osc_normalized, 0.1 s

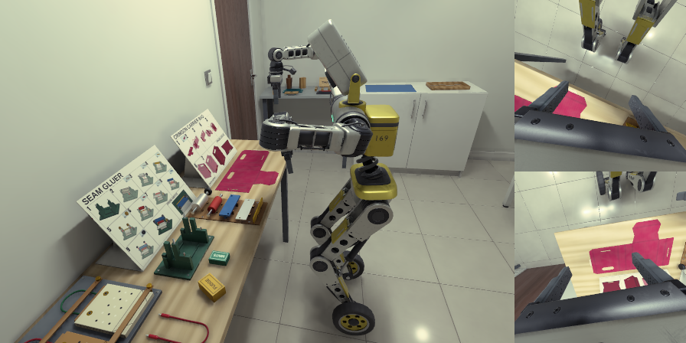R 371 -282 333, 0 0 -100, 0 100 0, 110. L 287 46 136, -14 -14 -98, -11 99 -12, 110. Base. Camera 194 1159 707, 19 -86 -48, -98 -17 -7

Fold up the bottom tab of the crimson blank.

[0.000, 0.000, 0.000, 0.000, 0.000, 0.000, -1.00, 0.040, 0.034, -0.010, 0.036, -0.074, -0.049, -1.00, 0.000, 0.000, 0.000]
